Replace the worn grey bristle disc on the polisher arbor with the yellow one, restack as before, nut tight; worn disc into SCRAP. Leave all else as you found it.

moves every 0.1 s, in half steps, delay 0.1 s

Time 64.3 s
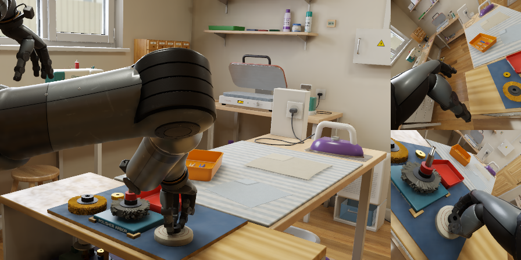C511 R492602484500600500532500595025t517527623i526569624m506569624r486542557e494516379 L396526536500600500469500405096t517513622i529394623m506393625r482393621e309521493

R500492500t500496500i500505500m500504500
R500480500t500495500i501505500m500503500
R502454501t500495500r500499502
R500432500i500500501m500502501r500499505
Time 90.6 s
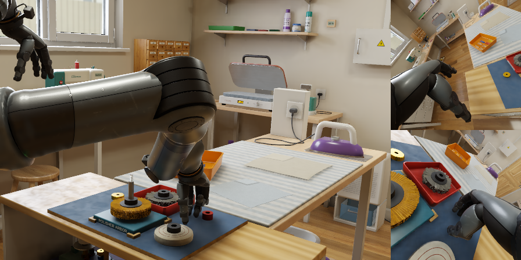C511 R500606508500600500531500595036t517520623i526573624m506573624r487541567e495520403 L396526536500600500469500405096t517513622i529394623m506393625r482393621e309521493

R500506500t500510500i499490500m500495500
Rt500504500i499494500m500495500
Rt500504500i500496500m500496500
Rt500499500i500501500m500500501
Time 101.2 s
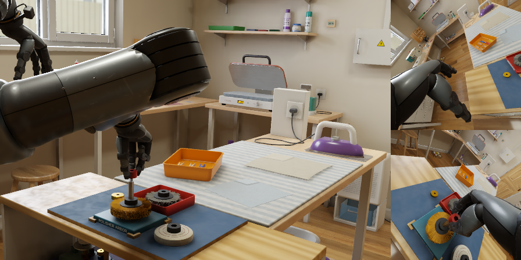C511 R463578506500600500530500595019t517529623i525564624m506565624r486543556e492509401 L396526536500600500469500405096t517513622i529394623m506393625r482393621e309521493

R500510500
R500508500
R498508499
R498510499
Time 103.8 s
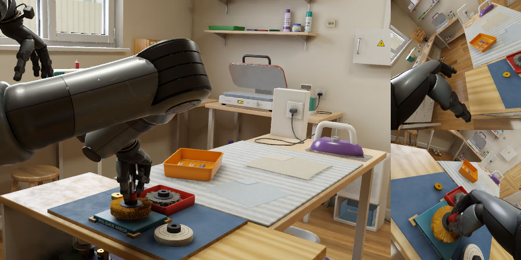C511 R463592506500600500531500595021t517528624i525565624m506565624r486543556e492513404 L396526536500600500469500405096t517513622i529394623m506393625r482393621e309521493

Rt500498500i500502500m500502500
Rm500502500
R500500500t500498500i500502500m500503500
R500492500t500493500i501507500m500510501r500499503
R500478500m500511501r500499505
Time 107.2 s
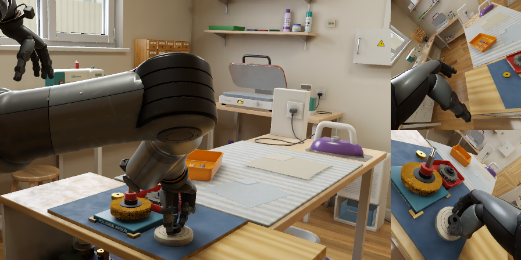C511 R491602485500600500531500595029t517523624i526569625m506568624r487540566e494518379 L396526536500600500469500405096t517513622i529394623m506393625r482393621e310521493

R500504500t501507499i500497500m500498499r500500499
Rt501514496i500494498m500493497r500500497
Rt502521494i499491497m500491496
Rt502518495m500492497r500500497
Rt502518495i499491498m500490497r500500497
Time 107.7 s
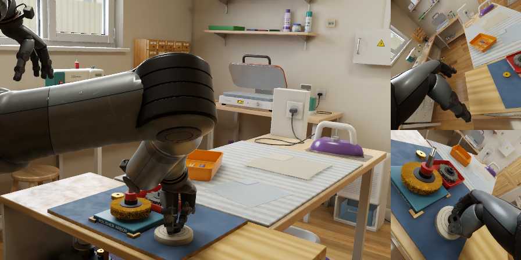C511 R491602485500600500531500595022t517527623i525566624m506566624r487540564e494518379 L396526536500600500469500405096t517513622i529394623m506393625r482393621e310521493

Rr500500497
R500500500r500500497
R500490500r500500497
R500476500t501516496i499493498m500493497
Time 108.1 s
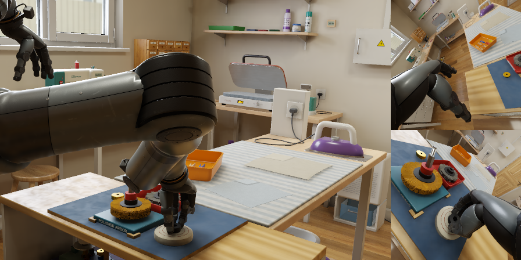C511 R491602485500600500531500595022t517527623i525565624m506565624r487540560e494518379 L396526536500600500469500405096t517513622i529394623m506393625r482393621e310521493

R500450500t501512497i500494499m500494498r500501498
R498426499
R496408500t501515496i499493498m500493497r500501499
R495398504500498500500t502517496i499492498m500492497r500501499
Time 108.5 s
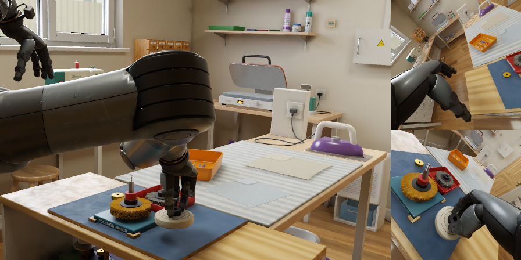C511 R491589485500600500531500595022t517527623i525566624m506566624r487541558e493517375 L396526536500600500469500405096t517513622i529394623m506393625r482393621e310521493

R482398515t502519495i499491498m500491497r500501499
R464410528499500502500r500501499
R441438546i499491497e502472546
R426466560500502500500
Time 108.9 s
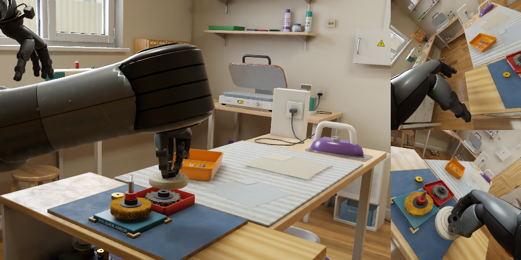C511 R486569489500600500531500595022t517527623i525566625m506566624r486542556e492514374 L396526536500600500469500405096t517513622i529394623m506393625r482393621e310521493

R421484564501504498500
R423498561
R437504550500502500500t502516496i499492498
R454510537t502514496i499493498m500492497
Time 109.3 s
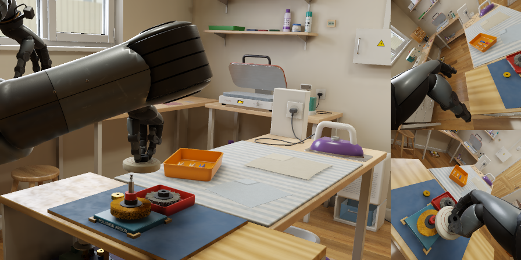C511 R469566502500600500532500595022t517527623i525566624m506566624r486542556e492508391 L396526537500600500469500405096t517513622i529394623m506393625r482393621e309521493

R474516519t501512497i500494499m500493498
R489520507
R497512501
hold
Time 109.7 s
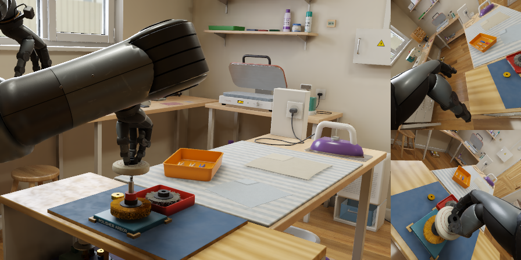C511 R463570506500600500533500594022t517527623i525566625m506566625r486542556e491507399 L396526536500600500469500405096t517513622i529394623m506393625r482393621e309521493

hold
R500500500
hold
R500502500
R500506500
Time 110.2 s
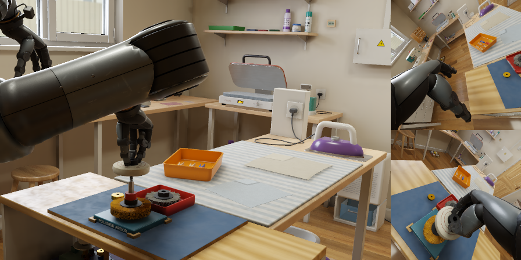C511 R464570506500600500533500594022t517527623i525566625m506566625r486542556e491507399 L396526536500600500469500405096t517513622i529394623m506393625r482393621e309521493

R500508500
R500508500
R500508500
R500510500
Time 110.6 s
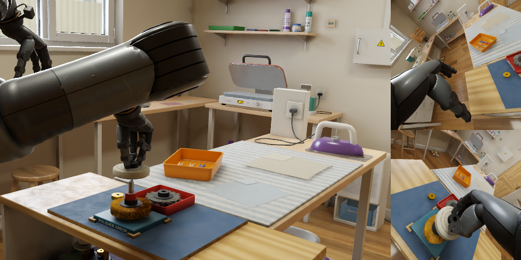C511 R464572506500600500533500594022t517527623i525566625m506566625r486542556e491508400 L396526536500600500469500405096t517513622i529394623m506393625r482393621e309521493

R501510498
R501510498
R500510500
R500510500e498496503
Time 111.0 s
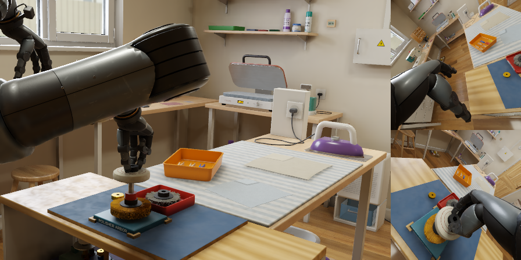C511 R464574506500600500533500595022t517527623i525566625m506566625r486542556e491508400 L396526536500600500469500405096t517513622i529394623m506393625r482393621e309521493

R500510500
R498510499
R498510499
R500510500
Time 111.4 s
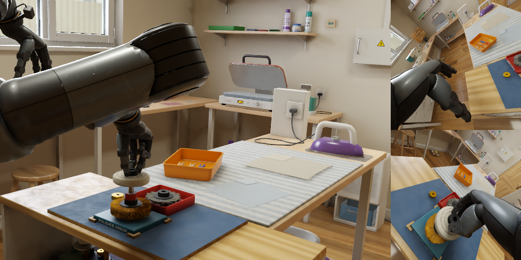C511 R464577506500600500533500595022t517527623i525566625m506566625r486542556e491508401 L396526536500600500469500405096t517513622i529394623m506393625r482393621e309521493

R501510498
R501510498
R500510500
R500510500
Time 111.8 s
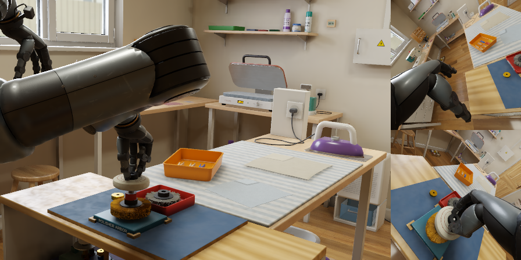C511 R464579506500600500533500595022t517527623i525566625m506566625r486542556e491509401 L396526536500600500469500405096t517513622i529394623m506393625r482393621e309521493

R500510500
R500510500
R500510500
R500510500
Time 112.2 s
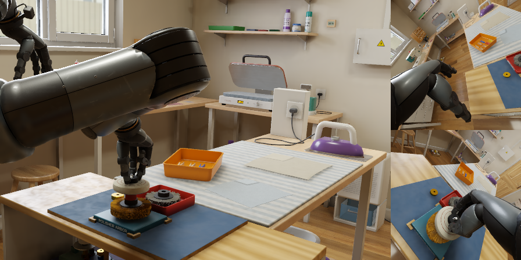C511 R464581506500600500533500595022t517527623i525566625m506566625r486542556e492509402 L396526536500600500469500405096t517513622i529394623m506393625r482393621e309521493

R500510500
R500508500
R500504500
Rt501513497i500493498m500493497
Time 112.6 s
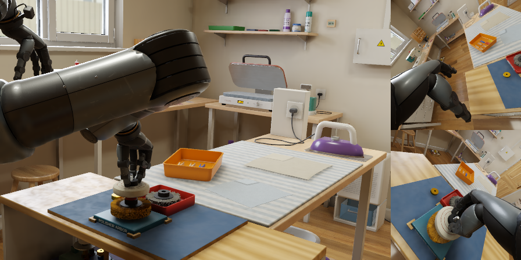C511 R464583506500600500533500595022t517527623i525566625m506566625r486542556e492510402 L396526536500600500469500405096t517513622i529394623m506393625r482393621e309521493

Rt501515496i499492497m500492496
Rt502517495i499491497m500491496
R501504498t501514496i500493498m500493497
Rt500505499i500498500m500498500
Rt500499500i500501500m500501500
Rt500499500i500502500m500501500
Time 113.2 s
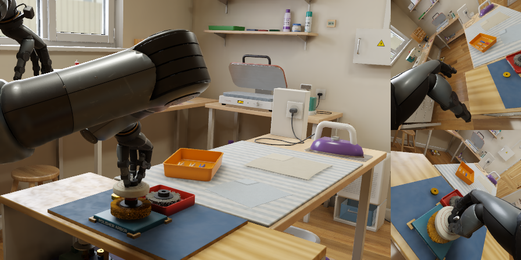C511 R464583506500600500533500595023t516526623i525565624m506566624r486542556e492510402 L396526536500600500469500405096t517513622i529394623m506393625r482393621e309521493

R500504500t500498500i500502500m500502500
Ri500502500
R500502500t500497500i500503500m500503500
R501492498t500491500i501511500m500510500r500499504
R500478500t501490500i501512500m500510500r500498506
R495458509t500495500i501507500m500506500r500498508
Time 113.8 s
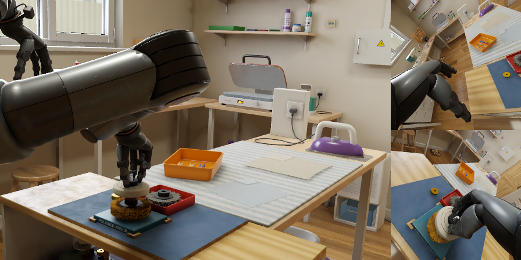C511 R464582506500600500533500594033t516521623i526571624m506571624r487542557e492510402 L396526536500600500469500405096t517513622i529394623m506393625r482393621e309521493

R490446520500498500500i500501500
R485458536500488500500t500501500r500500504
R479482550500476500500e485486540
R473498568500468500500e479490557
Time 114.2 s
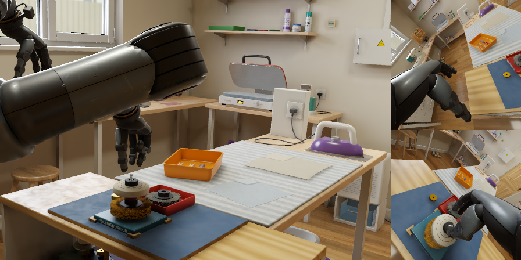C511 R462573511500600500529500596044t517516623i526577624m506577624r487540565e490508404 L396526536500600500469500405096t517513622i529394623m506393625r482393621e309521493

R468506579500464500500r500500501e476498570
R466510582503464499500e474506573
R468512576503464499500
R473522563502466501500
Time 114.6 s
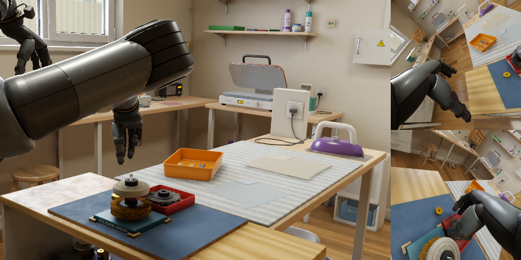C511 R455574527500600500503500600044t517517623i526577624m506577624r487540567e485507419 L396526537500600500469500405096t517513622i529394623m506393625r482393621e309521493

R478534555502472501500
R486562543500484500500
R488584530e481534542
R493586515
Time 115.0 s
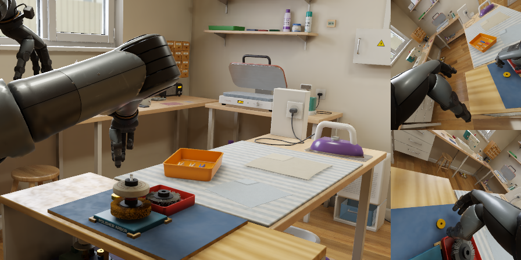C511 R450582539500600499483501599044t517517623i526577624m506577624r487540567e480513432 L396526536500600500469500405096t517513622i529394623m506393625r482393621e309521493

R498572503503500499500
R501552498
R504532498
R501514498
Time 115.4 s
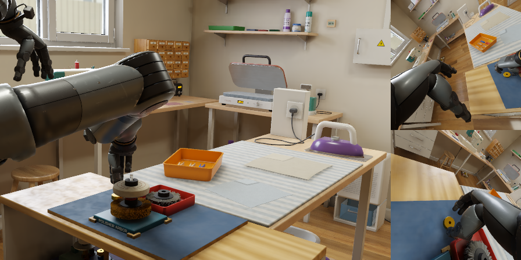C511 R449598541500600500482500598044t517517623i526577624m506577624r487540567e478519436 L396526537500600500469500405096t517513622i529394623m506393625r482393621e309521493

hold
hold
R500500500
hold
hold
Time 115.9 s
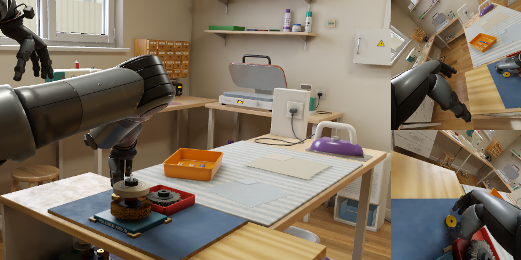C511 R449600541500600500483500598044t517517623i526577624m506577624r487540567e478520437 L396526536500600500469500405096t517513622i529394623m506393625r482393621e309521493

R500506500
R500514500
R502522501
R501526503
R501522503
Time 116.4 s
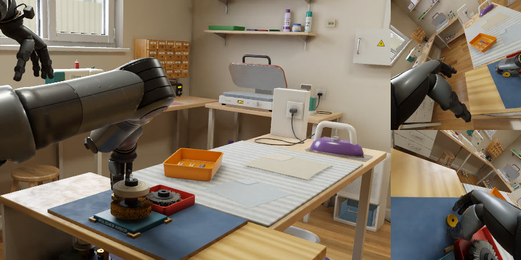C511 R449603542500600500483500598044t517517623i526577624m506577624r487540567e478522437 L396526536500600500469500405096t517513622i529394623m506393625r482393621e309521493

R502516501t500503500i500498500m500498500
R500510500t500508500i499493500m500492500
R500506500t500501500i500500501m500500501
R500504500t501506499i500498500m500498499r500500499
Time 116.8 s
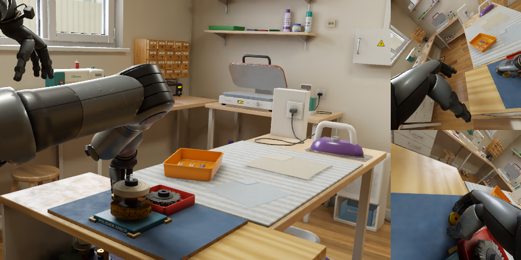C511 R449607542500600500483500598038t517519623i526575624m506574624r487540567e478524438 L396526536500600500469500405096t517513622i529394623m506393625r482393621e309521493

Rt501512498i500495499m500495498r500500497
Rt501516497i499493499m500492498
Rm500494499r500500497
Rt501512498i499493499m500493499r500500497
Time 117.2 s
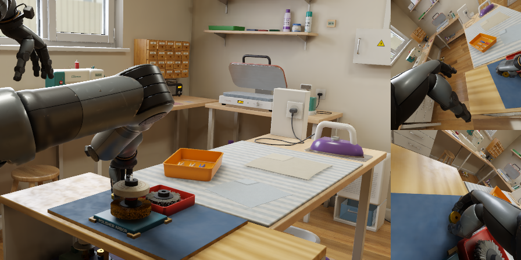C511 R449607542500600500483500598029t517526623i526572624m506572624r487540564e478524438 L396526536500600500469500405096t517513622i529394623m506393625r482393621e309521493

Rm500492498r500500497
Rt501512497i499492499r500500497
Rm500492498r500500497
R499502497
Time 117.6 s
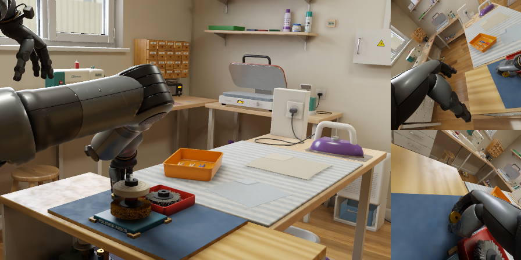C511 R449607542500600500483500598028t517526623i526571624m506571624r487540561e478524438 L396526536500600500469500405096t517513622i529394623m506393625r482393621e309521493

R499494497t501513497r500501498e497490501
R501482498
R500456500
R500432500r500501499
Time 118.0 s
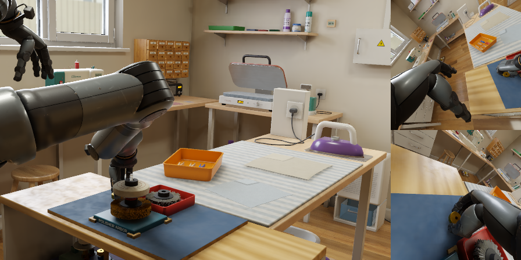C511 R449606542500600500483500598028t517526623i526570625m506571624r487541558e478523438 L396526537500600500469500405096t517513622i529394623m506393625r482393621e310521493

R500412500
R499404497e500458484
R503402488e504454474
R507408474e511458462
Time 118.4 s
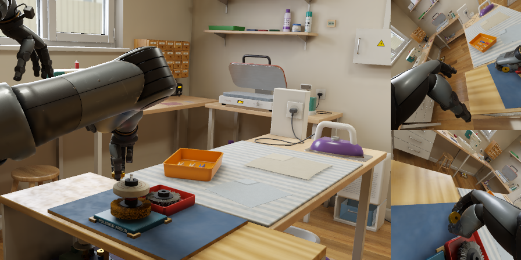C511 R450588542500600500483500598028t517526623i526570625m506571624r487542557e479515434 L396526536500600500469500405096t517513622i529394623m506393625r482393621e310521493

R520428449
R529450426
R535474411
R536492407
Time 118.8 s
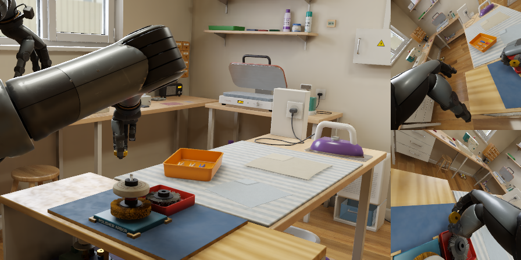C511 R453572531500600500483500598028t517526623i526570625m506571624r487542557e484508422 L396526537500600500469500405096t517513622i529394623m506393625r482393621e309521493

R535500409
R530502415
R524508433
R517514452
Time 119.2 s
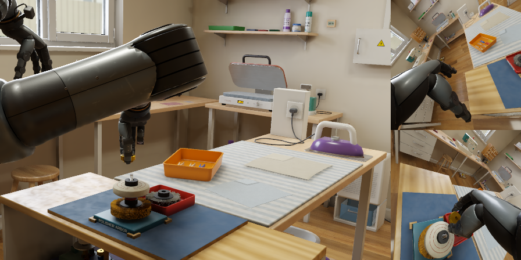C511 R461571512501600501483499598028t517526623i526570625m506571624r487542557e491508402 L396526536500600500469500405096t517513622i529394623m506393625r482393621e310521493

R511520474
R505520489e500500496
R501512498e499496502
hold
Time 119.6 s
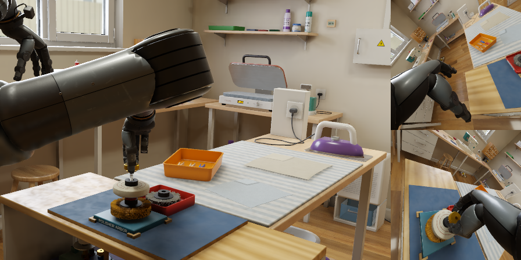C511 R464574505500600500483500598028t517526623i526570625m506571624r487542557e492510395 L396526536500600500469500405096t517513622i529394623m506393625r482393621e310521493

R498500499499500502500
hold
hold
hold
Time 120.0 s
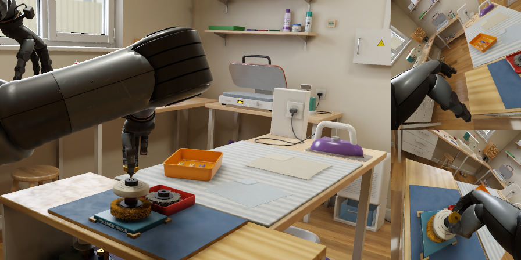C511 R464575505500600500483500598028t517526623i526570625m506571624r487542557e492509396 L396526536500600500469500405096t517513622i529394623m506393625r482393621e309521493

R500500500
R499502502
R501506503
R501508503
R500510500
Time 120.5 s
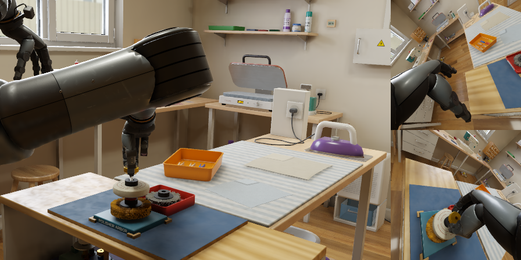C511 R464576505500600500483500598028t517526623i526570625m506571624r487542557e492509396 L396526536500600500469500405096t517513622i529394623m506393625r482393621e309521493

R498510499
R498510499
R501510498
R501506498
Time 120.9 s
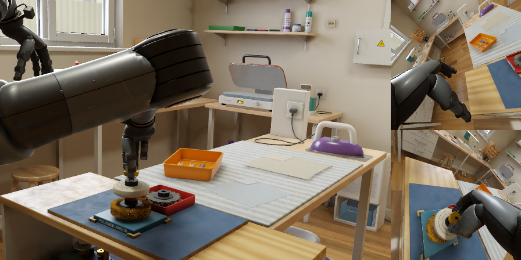C511 R464578506500600500482500598028t517526623i526570625m506571624r487542557e492510397 L396526537500600500469500405096t517513622i529394623m506393625r482393621e309521493

hold
R499502497
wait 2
R498502499500514500500
R498502499500532500500
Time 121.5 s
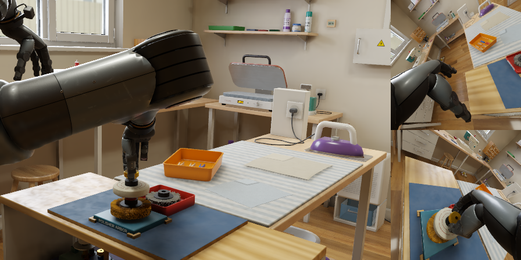C511 R464579506500600500483500598028t517526623i526570625m506571624r487542557e493510397 L396526537500600500469500405096t517513622i529394623m506393625r482393621e309521493

R498502499498556499500
R498504499498578499500
R497504501499590497500e490492543
R497504501499594497500
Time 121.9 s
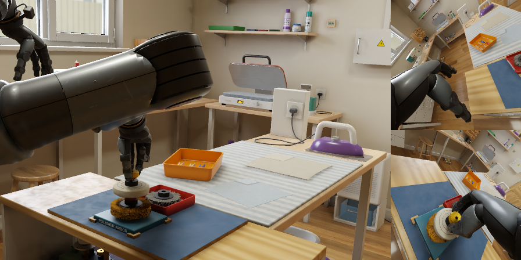C511 R463579506500600500522500597028t516526623i526570625m506571624r487542557e492511399 L396526536500600500469500405096t517513622i529394623m506393625r482393621e309521493

R497504501498596499500
R499504502498598499500e468484583
R499502502499598497500
R499502502499596497500
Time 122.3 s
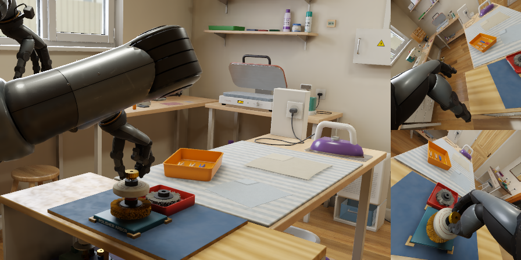C511 R463579506499600500581500559028t516526623i526570625m506571624r487542557e488508414 L396526536500600500469500405096t517513622i529394623m506393625r482393621e310521493

R499502502498596499500t503513497i500494499r500501499e454498580
R499502502498596499500
R499502502498596499500e449504568
R499504502498594499500t502511497i500495499m500493498e440490560
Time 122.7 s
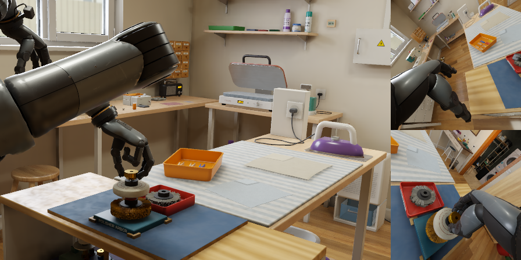C511 R464579507500600500599500489028t517526623i526570625m506571624r486543556e478507431 L396526536500600500469500405096t517513622i529394623m506393625r482393621e309521493

R499502502498578499500t501505499i500498499m500497499e440480548
R499502502500556500500t500499500i500501500m500501500e450478533
R499502502500532500500i500501500m500501500
Rt500498500i500501500m500501500
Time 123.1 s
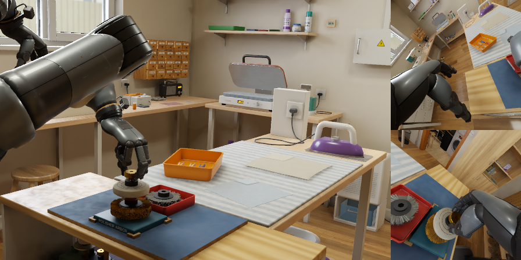C511 R464579507500600500577500436030t517525623i526571625m506572624r486543556e466504441 L396526536500600500469500405096t517513622i529394623m506393625r482393621e310521493

Rt500497500i500502500m500502500
Rt500495500i500504500m500504500r500500501
Rt500493500i500505500m500506500r500499505
Ri500503500m500503500r500497506
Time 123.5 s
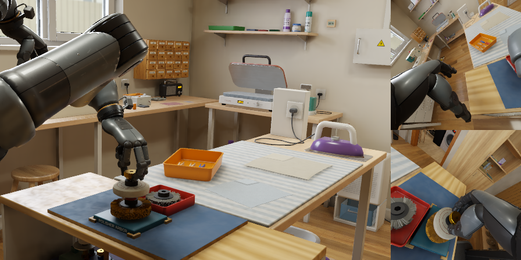C511 R464580507500600500574499433036t517522623i526574625m506575624r486543556e465504442 L396526536500600500469500405096t517513622i529394623m506393625r482393621e310521493

R500498500502496501500m500500501r500498507
R500498500502484501500m500499500r500499505
R500498500500464500500r500500504e509484482
R501498498500432500500
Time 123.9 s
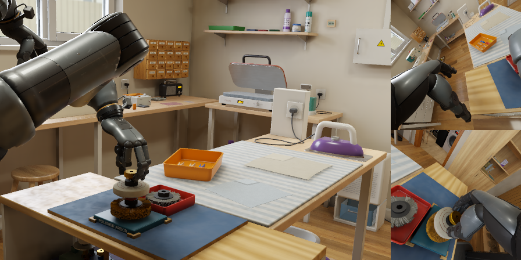C511 R464579508500600500578500437044t517517623i526577625m506577625r487541564e466503441 L396526537500600500469500405096t517513622i529394623m506393625r482393621e309521493

R501498498500406500500
R501500498500394500500e548480433
R501500498502394501500
R499500497501394503500
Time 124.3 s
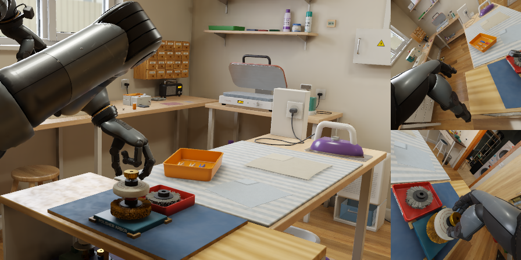C511 R464579508500600500600500497044t517517623i526577625m506577624r487541566e473499430 L396526537500600500469500405096t517513622i529394623m506393625r482393621e309521493

R499500497501394503500e554510411
R499500497502394501500
R499498497502394501500
R502500497501396503500e530518424
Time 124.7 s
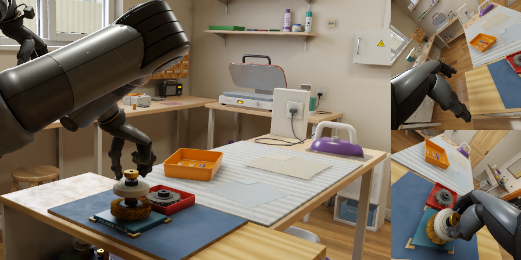C511 R463579507500600500571500570044t517517623i526577625m506577624r487541566e485501412 L396526536500600500469500405096t517513622i529394623m506393625r482393621e309521493

R503500499501400503500
R502498501501414503500
R504498500501428503500
R504498500502432501500
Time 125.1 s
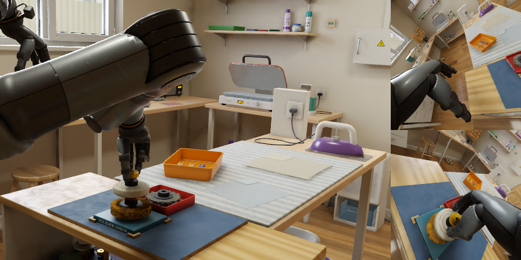C511 R463579506500600499504501600044t517517623i526577625m506577624r487541566e490504400 L396526536500600500469500405096t517513622i529394623m506393625r482393621e309521493

R503498499502432501500e508520507
R500500500500432500500e512534514
R501500498500430500500e513544524
R500500500500418500500e512554538
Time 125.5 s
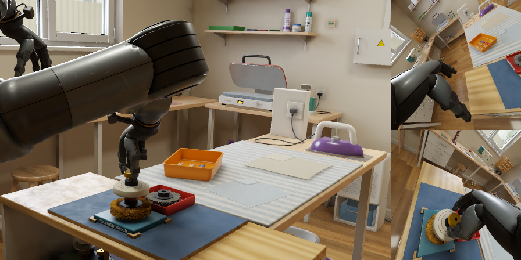C511 R464579506500600500455500589044t517517623i526577625m506577624r487541566e491508401 L396526536500600500469500405096t517513622i529394623m506393625r482393621e309521493

R498500499499406502500t500501500i500499500m500499500
R498500499499398502500t500505500i500495500m500495500
R500498500500394500500
R500500500500392500500i500495500m500495500
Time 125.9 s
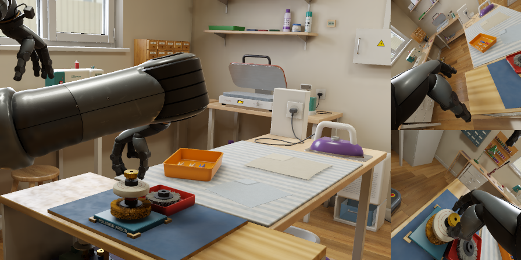C511 R464578506500600500408500540041t517518623i526575625m506576624r487541566e492518412 L396526536500600500469500405096t517513622i529394623m506393625r482393621e309521493

R500500500500392500500t500503500i500495500m500495500e454524598
R500500500498410499500t500498500i500495500m500495500
R498498499498434496500i500495500m500495500
R498500499498474496500i500499500m500495500
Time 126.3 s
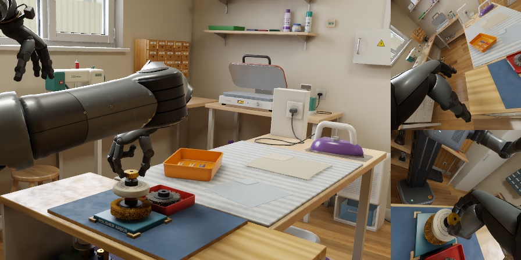C511 R464579506499600501406499466032t517521623i526569625m506569624r487541566e484524431 L396526537500600500469500405096t517513622i529394623m506393625r482393621e310521493

R501500498499514497500m500495500
R503500499499554497500m500495500e526486462
R503500499498586499500t500503500i500498499m500499499
R501500498500604500500t500509499i500495499m500497498r500500499
